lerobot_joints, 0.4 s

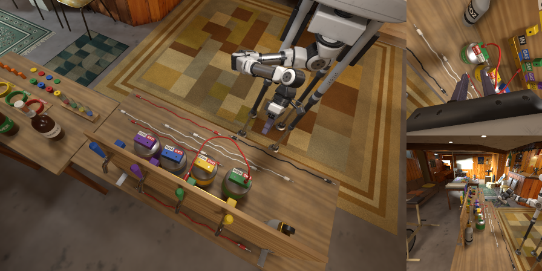R joints 72 76 -62 132 -111 98 -27, 698 -78 367, 57 2 -82, 80 -25 55, 28. Torso joints 659. Base. Camera 1206 -157 1085, -44 -17 -88, -46 89 5
{"j1.pos": 72.2, "j2.pos": 75.9, "j3.pos": -62.5, "j4.pos": 131.8, "j5.pos": -110.8, "j6.pos": 97.6, "j7.pos": -27.3, "grip.pos": 26, "t1.pos": 659.1, "forward.pos": 0.0, "left.pos": 0.0, "turn_left.pos": 0.0}

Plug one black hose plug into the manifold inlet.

{"j1.pos": 74.2, "j2.pos": 84.4, "j3.pos": -65.2, "j4.pos": 127.2, "j5.pos": -96.2, "j6.pos": 97.4, "j7.pos": 9.7, "grip.pos": 26, "t1.pos": 664.6, "forward.pos": 0.2, "left.pos": 0.0, "turn_left.pos": 0.0}
